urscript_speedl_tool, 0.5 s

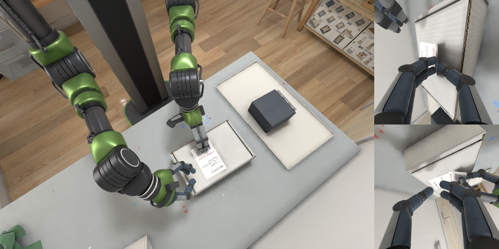R -26 581 68, 57 76 31, -26 -20 95, 12, tips 0 -15 146, 12 14 146, -12 14 147. L 13 620 176, 27 66 -70, -24 75 61, 0, tips 0 6 145, 12 -6 146, -12 -7 146. Base. Camera 1497, -6 92 38, 100 6 0

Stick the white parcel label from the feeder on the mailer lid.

speedl(in_tool([0.000, 0.000, 0.000, 0.00, 0.00, 0.00]), a=5) # right
rq_move(229) # right
set_thumb([0.000, 0.000, 0.000]) # right
set_index([0.000, 0.000, 0.000]) # right
set_middle([0.000, 0.000, 0.000]) # right
speedl(in_tool([0.000, 0.003, -0.008, 0.03, -0.06, 0.01]), a=5) # left
rq_move(254) # left
set_thumb([0.000, 0.000, 0.000]) # left
set_index([0.000, 0.000, 0.000]) # left
set_middle([0.000, 0.000, 0.000]) # left
set_base([0.000, 0.000, 0.000])
